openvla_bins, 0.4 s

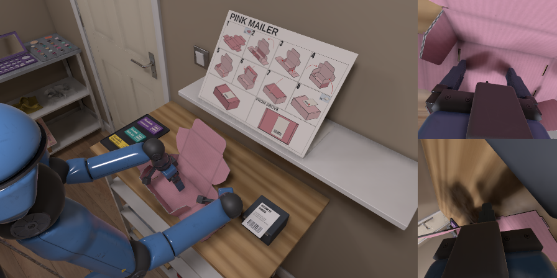R 55 227 1103, -4 13 99, 6 99 -12, 0. L -143 164 1185, 21 58 79, 64 53 -55, 93. Base. Camera 1808, 0 -72 -70

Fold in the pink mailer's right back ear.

104 128 112 150 104 109 0 128 128 128 128 128 128 254 128 128 128
